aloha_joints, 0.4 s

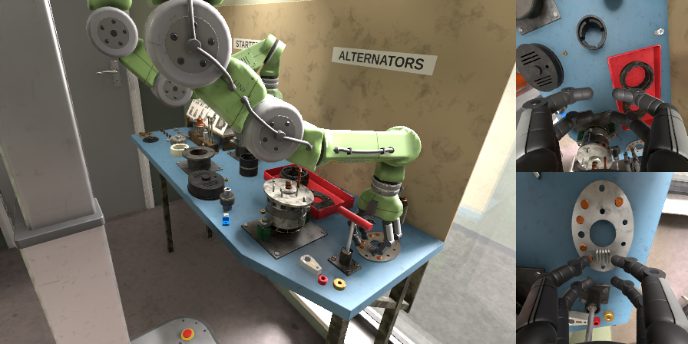R joints 13 -5 38 51 149 101 -141, 480 -290 40, 0 1 -100, 11 -99 -1, 29, tips 19 -24 147, 18 21 146, -18 21 146, -18 -21 146. L joints -7 -8 40 80 120 148 -73, 474 146 195, 0 0 -100, 94 -34 0, 24, tips 18 20 131, 18 -19 131, -18 -19 131, -18 19 131. Torso joints 843. Base. Camera -97 -591 500, 54 72 -43, 81 -58 4
[-0.131, -0.131, 0.706, 1.397, 2.089, 2.587, -1.272, 0.19, 0.018, 0.020, 0.131, 0.018, -0.019, 0.131, -0.018, -0.019, 0.131, -0.018, 0.019, 0.131, 0.233, -0.082, 0.662, 0.884, 2.607, 1.758, -2.461, 0.23, 0.019, -0.024, 0.147, 0.018, 0.021, 0.146, -0.018, 0.021, 0.146, -0.018, -0.021, 0.146, 0.843, 0.000, 0.000, 0.000]

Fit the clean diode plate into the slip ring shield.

[-0.131, -0.130, 0.705, 1.396, 2.089, 2.587, -1.272, 0.18, 0.018, 0.019, 0.130, 0.018, -0.020, 0.131, -0.018, -0.020, 0.131, -0.018, 0.019, 0.131, 0.229, -0.069, 0.644, 0.875, 2.609, 1.735, -2.445, 0.24, 0.019, -0.024, 0.146, 0.018, 0.023, 0.147, -0.018, 0.023, 0.147, -0.018, -0.023, 0.147, 0.843, 0.000, 0.000, 0.000]
